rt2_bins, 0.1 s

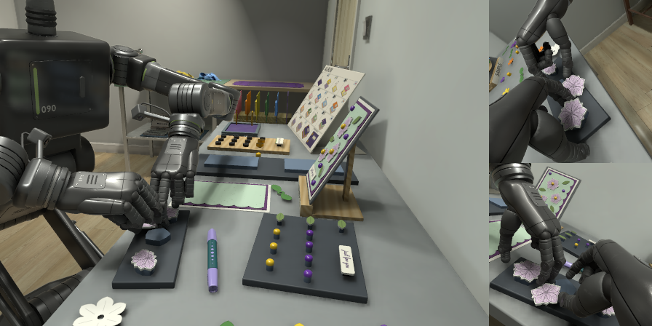R 553 -157 46, 14 51 -85, 74 52 43, 11, tips 14 28 125, 15 65 125, 6 43 74, -10 40 66, -21 40 59. L 523 -76 24, 3 -5 -100, -42 90 -6, 68, tips 15 -6 125, 24 -88 126, 6 -89 126, -10 -40 66, -22 -39 59. Base. Camera 956 -508 325, -50 80 -32, 84 54 3

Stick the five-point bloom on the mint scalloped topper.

0 128 128 128 128 128 128 226 128 128 128 128 128 128 128 128 128 128 128 128 128 128 128 128 128 128 128 128 128 71 128 128 128 128 128 128 128 129 128 128 128 128 128 128 128 128 128 128
